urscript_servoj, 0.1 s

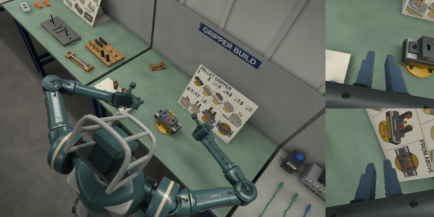R joints 94 59 -96 117 53 -68 1, 542 -244 175, 66 -2 -75, 68 -41 61, 14. L joints 104 51 -110 121 -131 53 69, 525 143 176, 69 -24 -69, -32 -95 0, 18. Torso joints 460. Base. Camera -185 -212 1253, 55 17 -82, 44 -89 11
servoj([1.6429, 1.0231, -1.6711, 2.0351, 0.9285, -1.1886, 0.0128]) # right
rq_move(222) # right
servoj([1.8148, 0.8910, -1.9127, 2.1151, -2.2803, 0.9201, 1.2026]) # left
rq_move(213) # left
set_torso([0.460])
set_base([0.000, 0.000, 0.0000])

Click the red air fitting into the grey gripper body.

servoj([1.6436, 1.0229, -1.6708, 2.0349, 0.9286, -1.1897, 0.0127]) # right
servoj([1.8044, 1.0882, -1.9386, 2.1422, -2.2508, 0.8364, 1.0425]) # left
set_base([0.000, 0.000, -0.0001])
